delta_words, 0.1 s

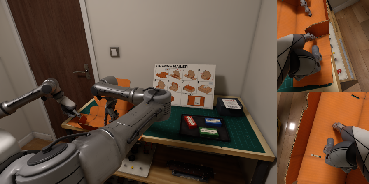R -154 516 730, 47 78 -42, -58 63 52, 0, tips 29 90 94, 29 160 97, 6 44 69, -10 41 63. L -479 527 830, -26 97 0, -97 -26 2, 0, tips 29 -91 94, 28 -152 108, 5 -43 69, -11 -41 64. Base. Camera 1419, -3 41 91, 100 7 0

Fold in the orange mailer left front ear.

R right 3 down 8 near 4 tipnear 3 tipright 3t500501500i502487514m501499500r500500500 L right 31 up 11 near 13 cw 3 tipleft 6t500500500i499494492m500500500r500500500
